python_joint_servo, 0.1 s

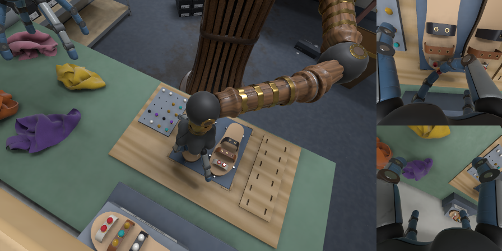R joints 93 92 -68 109 95 -95 -43, 555 -607 350, 28 1 -96, 47 87 14, 195, tips 0 -110 179, 109 0 179, 0 109 179, -109 0 179. L joints 3 83 -88 70 83 -89 8, 729 -145 97, 0 0 -100, -51 86 0, 11, tips 0 15 162, 130 0 170, 0 -16 162, -129 0 170. Torso joints 265. Camera 945 -174 743, -42 0 -91, -13 99 6
right.servo_j([1.627, 1.607, -1.178, 1.911, 1.660, -1.652, -0.755])
right.gripper.move(0.195)
right.move_thumb(0.000, -0.110, 0.179)
right.move_index(0.109, 0.000, 0.179)
right.move_middle(0.000, 0.109, 0.179)
right.move_ring(-0.109, 0.000, 0.179)
left.servo_j([0.050, 1.451, -1.533, 1.223, 1.444, -1.562, 0.133])
left.gripper.move(0.011)
left.move_thumb(0.000, 0.015, 0.162)
left.move_index(0.130, 0.000, 0.170)
left.move_middle(0.000, -0.016, 0.162)
left.move_ring(-0.129, 0.000, 0.170)
torso.move(0.265)

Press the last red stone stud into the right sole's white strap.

left.servo_j([0.053, 1.448, -1.533, 1.207, 1.446, -1.569, 0.106])
left.gripper.move(0.000)
left.move_middle(0.000, -0.013, 0.160)
left.move_ring(-0.130, 0.000, 0.170)
